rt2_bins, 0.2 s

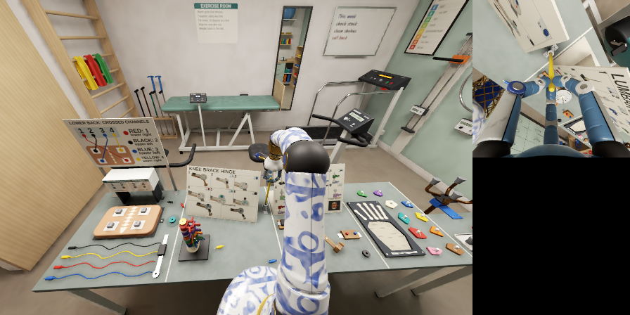R 576 -122 261, 1 0 -100, 26 -97 0, 5, tips 0 -10 146, 10 5 146, -9 5 146. Base. Camera 26 138 852, 78 -12 -61, -15 -99 0

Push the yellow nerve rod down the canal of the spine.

0 117 132 150 128 127 132 238 128 128 128 128 128 128 128 128 128 128 128 128
